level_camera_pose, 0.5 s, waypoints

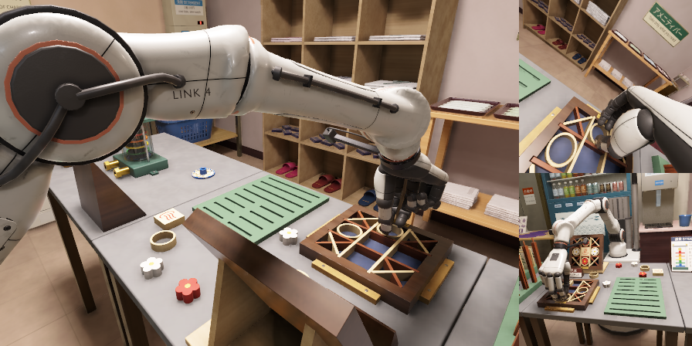R 278 366 564, 1 100 1, 72 -1 70, 20, tips 21 46 177, 34 87 178, 9 87 178, -14 57 94, -30 56 84. Base. Camera 416, -1 40 92, 100 2 0
R570592391501600501572499570020t500500500i500500500m500500500r500500500l500500500 B500500500

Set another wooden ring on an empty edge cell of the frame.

R565586388502600502577498564043t500486500i500513500m500513500
